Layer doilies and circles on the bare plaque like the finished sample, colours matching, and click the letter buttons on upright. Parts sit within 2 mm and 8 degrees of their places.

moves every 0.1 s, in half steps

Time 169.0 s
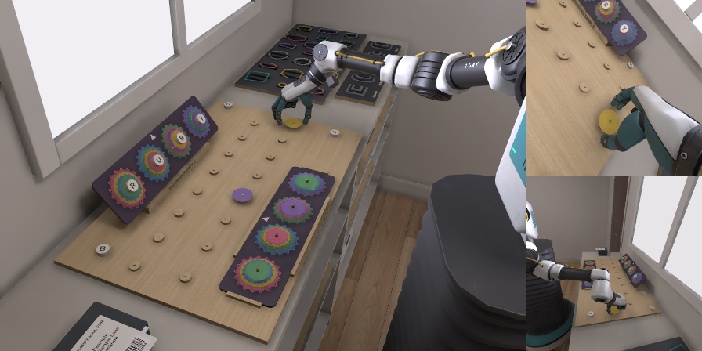C539 R527687548499600500400499497061t515509624i524585625m506585625r490540566l478539560e603624491

R503496496
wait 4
R503494494
hold
hold
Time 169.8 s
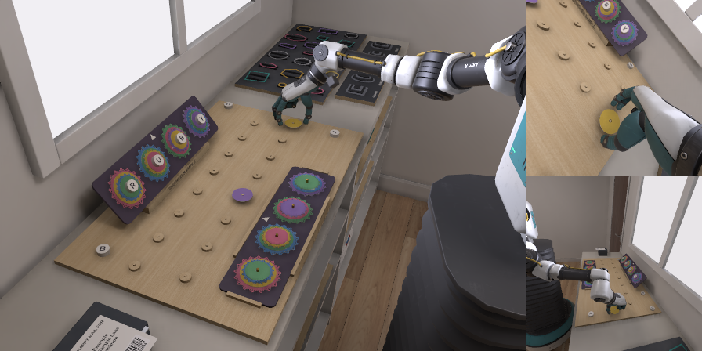C539 R527687548499600500400499497061t515509624i524585625m506585625r490540566l478539560e603623491

hold
R503494496t500507500i500493500m500494500
R503494496500500502500t500513500i500487500m500488500
Rt500512500i500488500m500488500
R503494496t500510500i500489500m500489500
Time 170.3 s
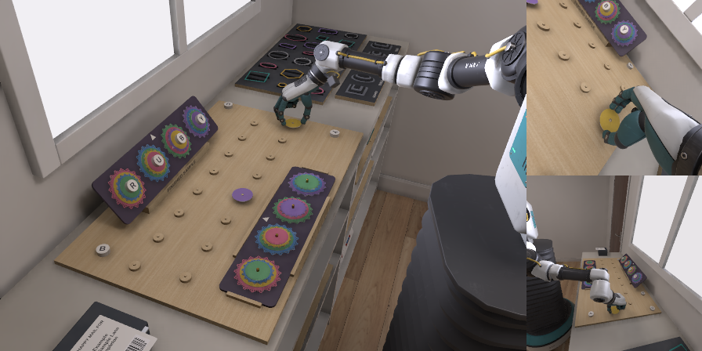C539 R527687548498600500400498497041t515518624i524574625m506575626r490540566l478539560e604623491

Rt500499500i500501500m500499500
Rt500504500i500498500m500497499r500500499l501500499
Rt501508498i499496499m500494498r500500497l501500497
Rt501510498i499493499
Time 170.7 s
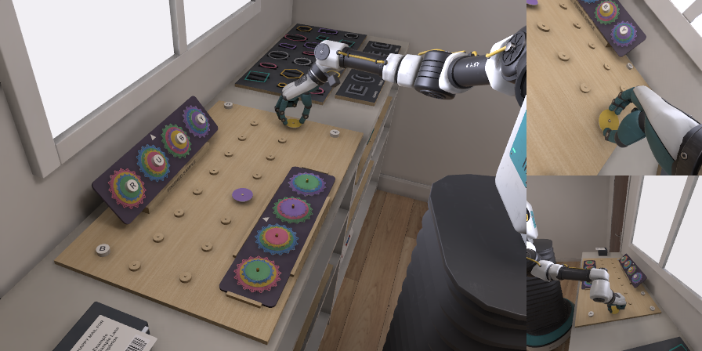C539 R527686548498600500400498497035t515522624i524572625m506572625r490540565l479539559e604623492

Rr500500497l501500497
Rr500500497l501500497
R503496496m500493498
Rr500500497l500500498
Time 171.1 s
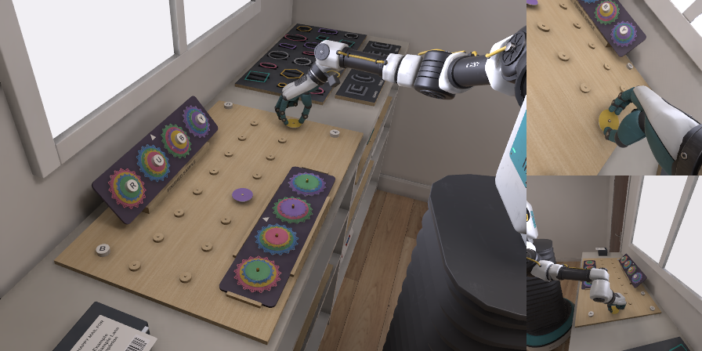C539 R527686548498600500400498497032t515523624i523569625m506572626r490540561l479539555e604623492

R503490496r500501497l500500498
R503484496
R503474496r500501498l500501498
R501466492500500498500
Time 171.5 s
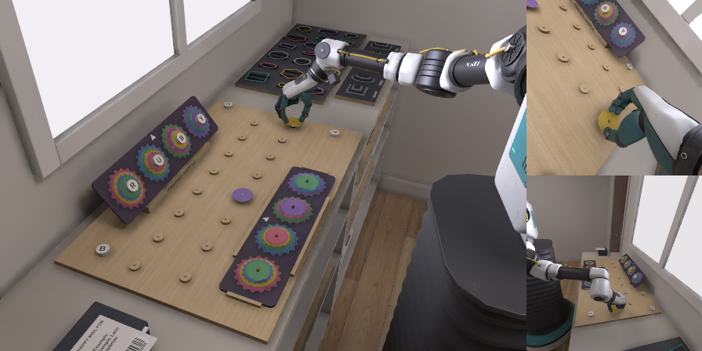C539 R527685548498600500400498497032t515523624i523568625m506571626r490541558l479539553e606622492

R491452466499494496500
R479446432497488492500r500501499l500501499
R469452394495482489500
R465464374498480488500
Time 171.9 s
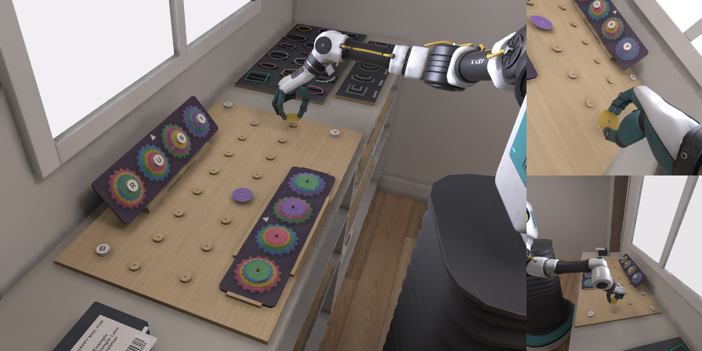C539 R525677540502600499400502492032t515523624i523568625m506571626r490541557l478541551e610620494

R467476362498480488500r499501499l500501500
R469482360497480490500
R475488363499484492500
R479490366501486494500
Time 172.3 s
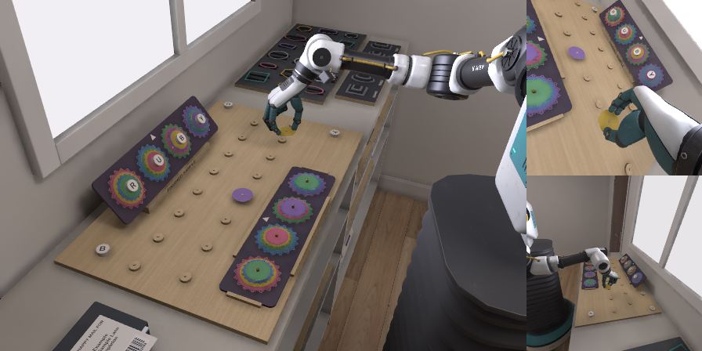C539 R518673511510599499403510478032t515523624i523568625m506571626r490542556l478542551e611625491

R486492371501490496500
R490494373500492498500
R493496380502494500500
R496498384502498502500
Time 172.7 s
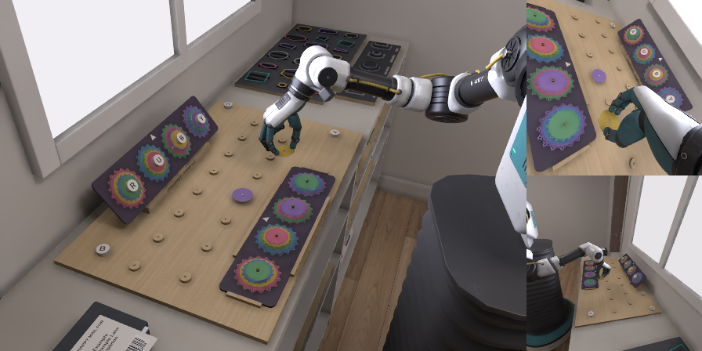C539 R516672487512599501405512472032t515523624i523568625m506571626r490542556l478542551e610636483

R500500389501502504500
R505504394501504506500
R510506402501506508500
R513508411501510510500
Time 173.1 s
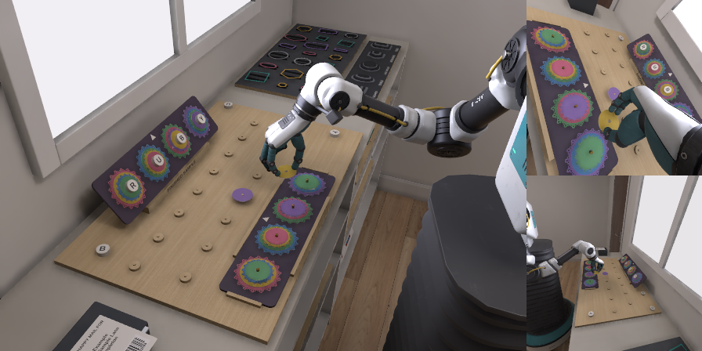C539 R516673467508600502404508474032t515523624i523568625m506571626r490542556l478542551e610650468

R518512418499516510500
R521512426498518512500
R522514443499516510500
R520512462499514508500
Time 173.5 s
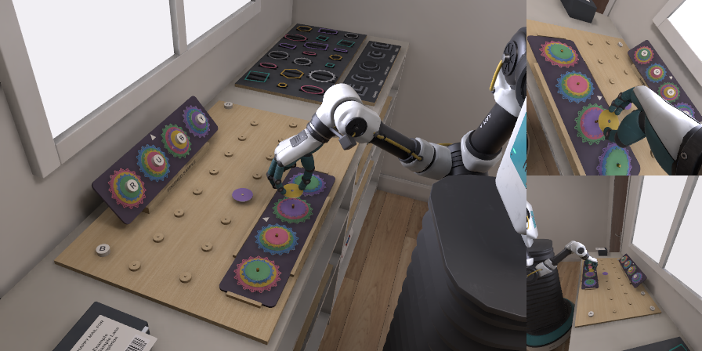C539 R520676453500600500401500485032t515523624i523568625m506571626r490542556l478542551e614660448

R511508479
hold
hold
hold
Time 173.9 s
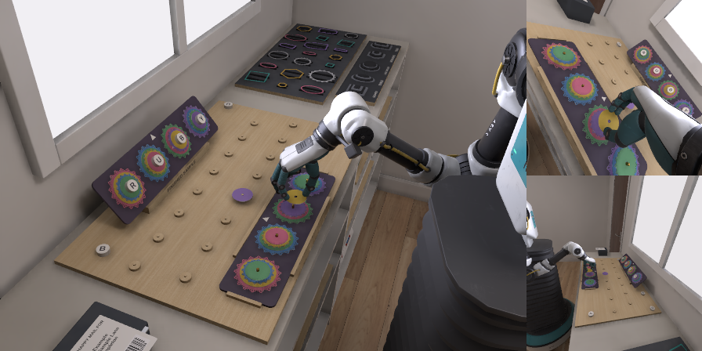C539 R521677451499600500401499489032t515523624i523568625m506571626r490542556l478542551e616662443

hold
hold
R496500497
hold
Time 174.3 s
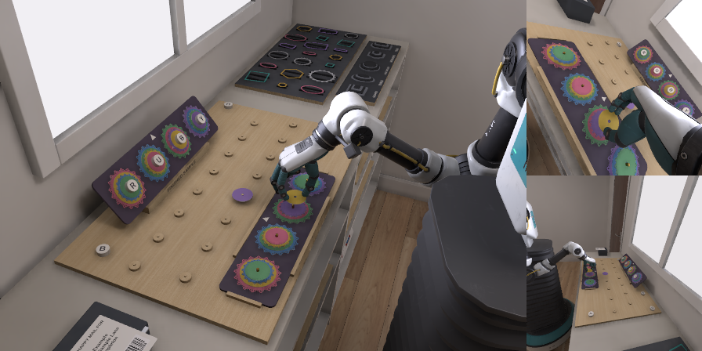C539 R521677451499600500401499488032t515523624i523568625m506571626r490542556l478542551e616662443

hold
hold
R498506500
R498514500
R498518500
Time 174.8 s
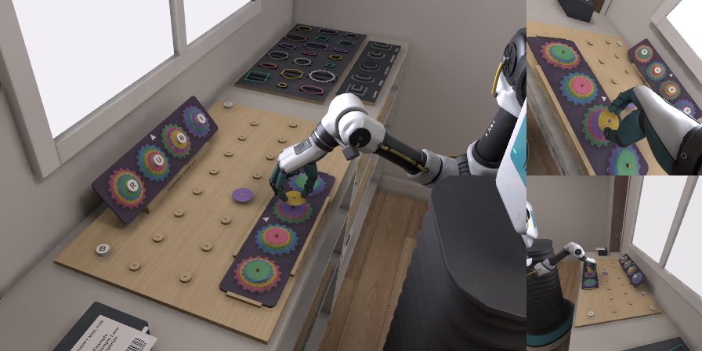C539 R520678451499600500401499488032t515523624i523568625m506571626r490542556l478542551e616662442

R498516498
R498514498
R498516498
R500516498
